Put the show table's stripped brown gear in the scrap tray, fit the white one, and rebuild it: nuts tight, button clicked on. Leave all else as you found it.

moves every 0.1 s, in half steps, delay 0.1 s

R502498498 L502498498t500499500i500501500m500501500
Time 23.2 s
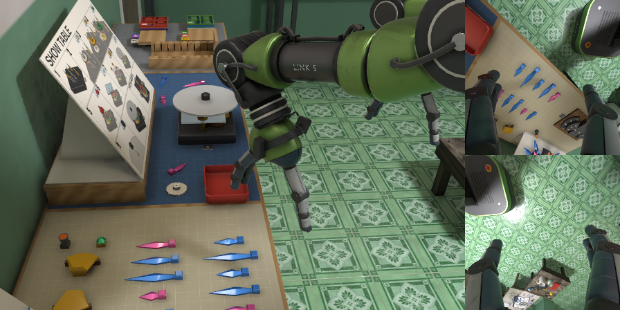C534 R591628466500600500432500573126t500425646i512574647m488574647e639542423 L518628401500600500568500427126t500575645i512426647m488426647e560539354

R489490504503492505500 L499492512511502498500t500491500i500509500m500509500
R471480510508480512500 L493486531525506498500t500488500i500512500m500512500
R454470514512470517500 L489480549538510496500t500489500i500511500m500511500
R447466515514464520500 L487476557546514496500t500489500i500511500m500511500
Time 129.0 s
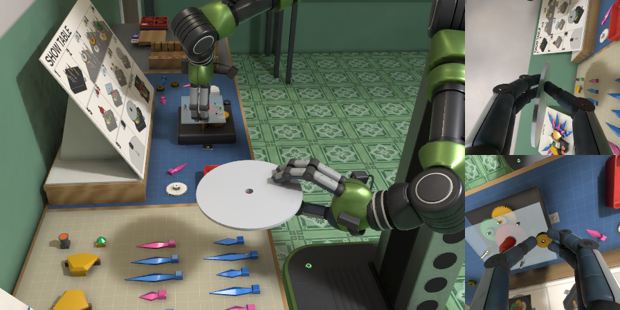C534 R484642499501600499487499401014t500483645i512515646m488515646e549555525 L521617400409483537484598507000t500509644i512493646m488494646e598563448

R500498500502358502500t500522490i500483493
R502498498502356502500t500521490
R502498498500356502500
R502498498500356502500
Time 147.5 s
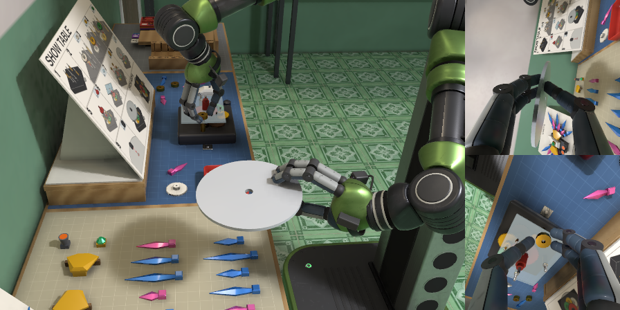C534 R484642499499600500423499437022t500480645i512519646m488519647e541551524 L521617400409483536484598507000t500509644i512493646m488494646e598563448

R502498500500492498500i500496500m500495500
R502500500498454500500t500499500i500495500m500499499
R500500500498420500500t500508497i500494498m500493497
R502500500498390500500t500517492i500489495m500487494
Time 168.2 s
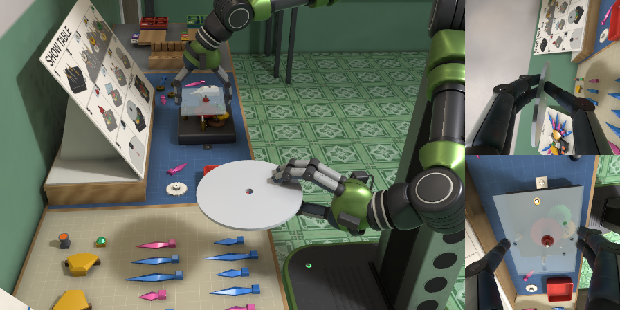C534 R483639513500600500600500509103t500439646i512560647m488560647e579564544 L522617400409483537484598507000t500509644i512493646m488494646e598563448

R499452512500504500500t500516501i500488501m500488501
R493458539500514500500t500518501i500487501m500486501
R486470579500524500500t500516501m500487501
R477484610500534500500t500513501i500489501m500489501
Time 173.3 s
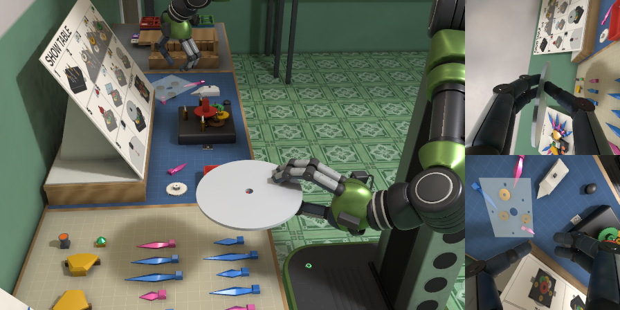C534 R464634547500600500583500444030t500476629i512523631m488523631e563562545 L521617400409483537484598507000t500509644i512493646m488494646e598563448

R532496452500494500500t500502500i500498500m500498500
R532498452t500505498i500496499m500496499
R532498452500494500500t500499501i500500501m500500501
R530498451498494500500
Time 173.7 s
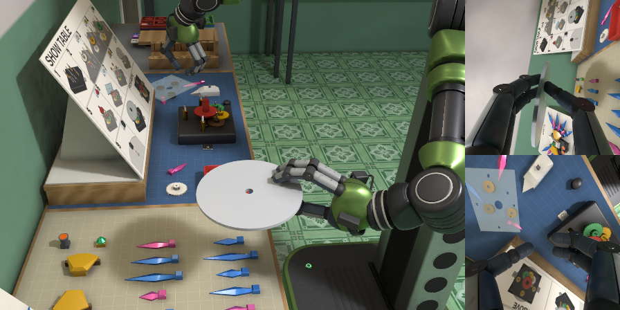C534 R469634539500600501585500447023t500480628i512521630m488520630e568563544 L521617400409483536484598507000t500509644i512493646m488494646e598563448

R530498451498494500500i500501500
R530498451
R532500452500494500500
R531500454500494500500
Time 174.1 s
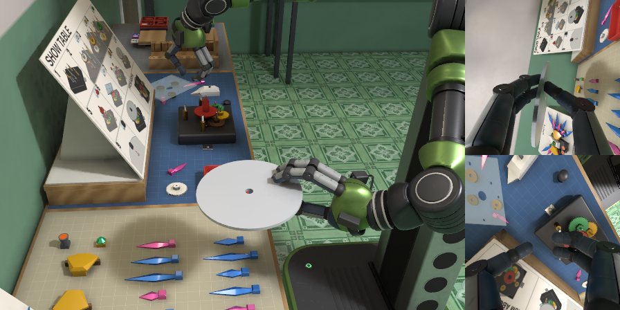C534 R474634531500600500586500449026t500478629i512521630m488521631e572563543 L521617400409483536484598507000t500509644i512493646m488494646e598563448

R531500454500494500500
R530498451500494500500
R529498453
R528498457498494500500
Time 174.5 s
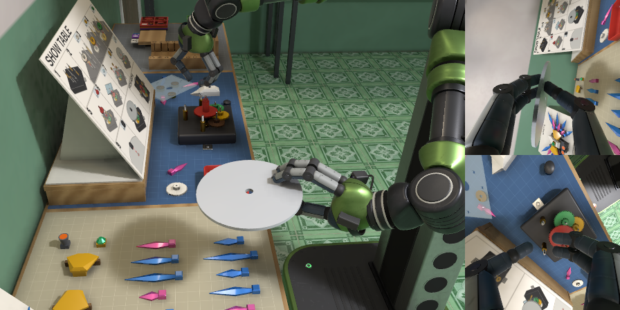C534 R479634523500600501588500453026t500478629i512521630m488521631e575563543 L521617400409483536484598507000t500509644i512493646m488494646e598563448

R525500463
R522500468498494500500
R518502473500494500500
R515502479500494500500
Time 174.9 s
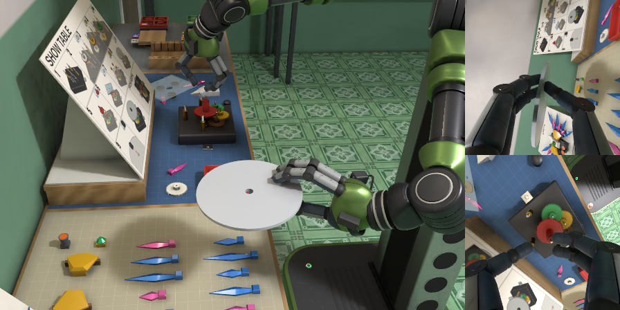C534 R483634516500600500589500455026t500478629i512521630m488521631e576564543 L521617400409483536484598507000t500509644i512493646m488494646e598563448

R512508484
R509512490500496500500
R506510493
hold
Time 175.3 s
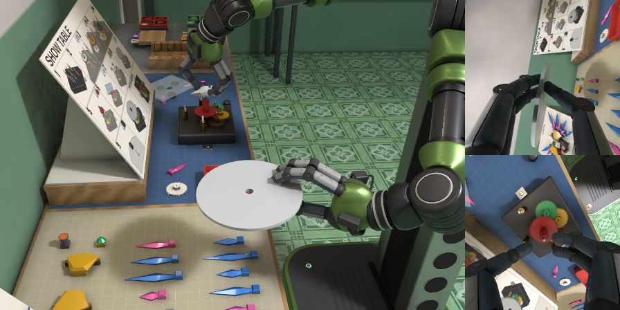C534 R484635514500600500591500458026t500478629i512521630m488521631e577564543 L521617400409483536484598507000t500509644i512493646m488494646e598563448

hold
hold
R502516502
R502534502
R502548502
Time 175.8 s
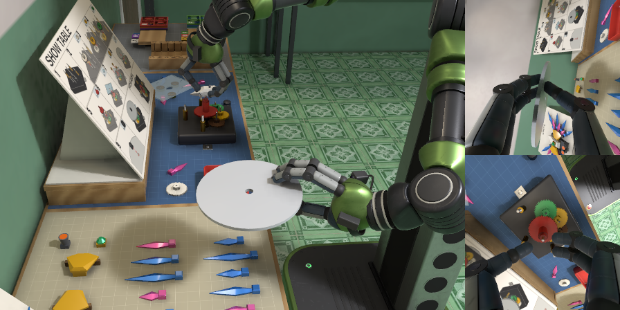C534 R484636513500600500591500458026t500478629i512521630m488521631e577564543 L521617400409483536484598507000t500509644i512493646m488494646e598563448

R500550500
R500542500
R502530500
hold
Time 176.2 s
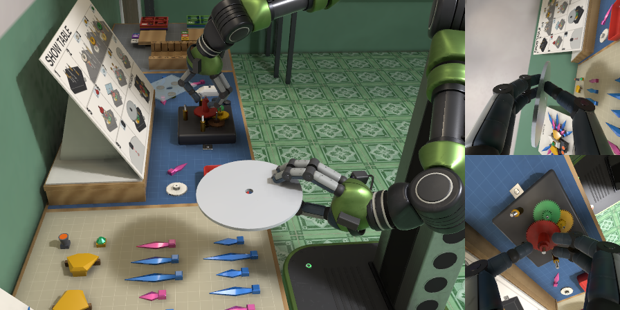C534 R484644513500600500591500458026t500478629i512521630m488521631e575563542 L521617400409483536484598507000t500509644i512493646m488494646e598563448

hold
hold
Rt500504500i500496500m500495499
Rt500505500i500495500
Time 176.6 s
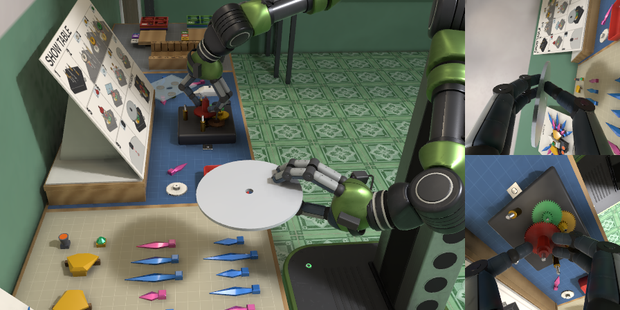C534 R484646513500600500591500458026t500478629i512521630m488521631e574563542 L522617400409483536484598507000t500509644i512493646m488494646e598563448

Rm500495499
Rt500505500i500495500m500495500
Rt500505500i500495500m500495500
Rt500505500i500495500m500496500
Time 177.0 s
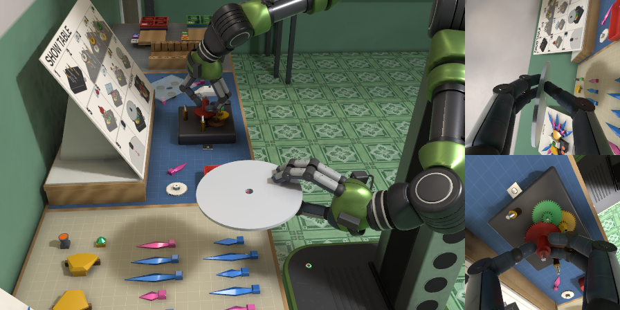C534 R484646513500600500591500458014t500484629i512515630m488515630e574563542 L521617400409483536484598507000t500509644i512493646m488494646e598563448

Rt500499500i500495500m500495500
Rt500499500i500500501m500498500
Rt500503498i500499499m500499499
Rt500507496i500498498m500498498
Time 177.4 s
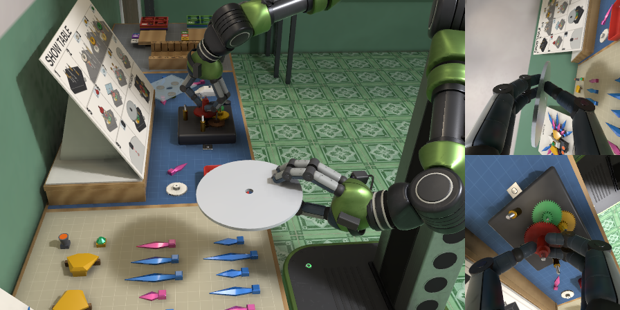C534 R484646513500600500591500458011t500484630i512513631m488512631e574563542 L522617400409483536484598507000t500509644i512493646m488494646e598563448

Rt500508496i500496497m500497498
Rt500505497i500497498m500498498
Rt500505498
hold
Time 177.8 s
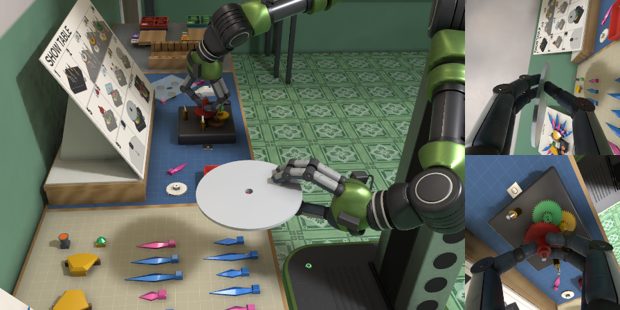C534 R484646513500600500591500458009t500486629i512513630m488512630e574563542 L521617400409483537484598507000t500509644i512493646m488494646e598563448

Ri500496498m500497499
hold
hold
R502482500
